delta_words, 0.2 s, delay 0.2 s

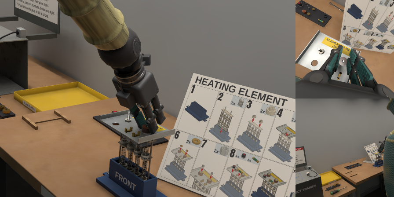R 46 437 1069, 35 83 43, 77 0 -63, 23. Camera 646, 3 34 94, 100 -9 0

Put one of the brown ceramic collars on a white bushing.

R left 2 down 2 tipaway 0 close 6
